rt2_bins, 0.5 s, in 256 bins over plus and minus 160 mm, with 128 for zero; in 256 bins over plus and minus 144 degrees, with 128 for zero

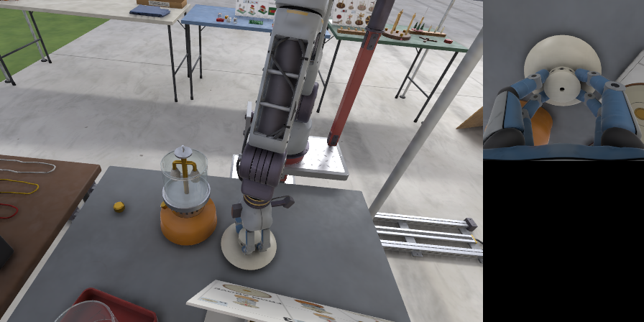R 672 -101 44, 0 0 -100, 95 32 0, 37, tips 19 -28 146, 18 25 146, -18 24 146, -18 -28 146. Base. Camera 1047 -144 623, -75 0 -66, -6 99 8

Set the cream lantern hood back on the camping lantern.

0 126 122 210 128 128 135 210 128 128 128 128 128 128 128 128 128 128 128 128 128 128 128
